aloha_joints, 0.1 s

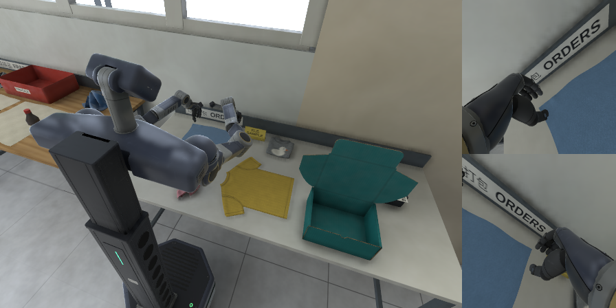R joints 7 74 -63 39 41 -61 31, 739 -102 93, 0 -1 -100, 100 0 0, 37, tips 15 21 124, 21 72 125, 4 73 126, -12 73 122, -27 75 109. L joints 6 67 -41 35 27 -57 16, 756 138 73, 4 -1 -100, -100 5 -4, 36, tips 15 -22 124, 21 -72 125, 4 -72 125, -12 -73 122, -27 -76 109. Torso joints 544. Base. Camera -417 -473 923, 72 22 -66, 33 -94 4
[0.112, 1.174, -0.712, 0.617, 0.479, -0.987, 0.273, 0.37, 0.015, -0.022, 0.124, 0.021, -0.072, 0.125, 0.004, -0.072, 0.125, -0.012, -0.073, 0.122, -0.027, -0.076, 0.109, 0.130, 1.293, -1.096, 0.677, 0.708, -1.058, 0.539, 0.38, 0.015, 0.021, 0.124, 0.021, 0.072, 0.125, 0.004, 0.073, 0.126, -0.012, 0.073, 0.122, -0.027, 0.075, 0.109, 0.544, 0.000, 0.000, 0.000]

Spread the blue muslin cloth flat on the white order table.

[0.154, 1.181, -0.849, 0.602, 0.577, -0.959, 0.321, 0.37, 0.015, -0.021, 0.124, 0.021, -0.072, 0.125, 0.004, -0.072, 0.125, -0.012, -0.073, 0.122, -0.027, -0.075, 0.109, 0.129, 1.291, -1.097, 0.676, 0.707, -1.056, 0.539, 0.38, 0.015, 0.021, 0.124, 0.021, 0.072, 0.126, 0.004, 0.073, 0.126, -0.012, 0.073, 0.122, -0.027, 0.075, 0.109, 0.546, 0.000, 0.000, 0.000]
